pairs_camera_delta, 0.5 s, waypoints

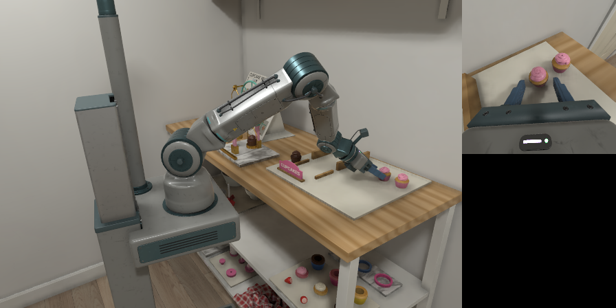R 520 62 1214, 84 49 25, 4 39 -92, 58. Base. Camera 1464, -5 -92 -39

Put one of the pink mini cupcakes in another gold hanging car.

position x=+14 y=+9 z=+4 rotation rx=-0.5 ry=-0.1 rz=+0.0 | base forward=+0 left=+0 turn_left=+0.0
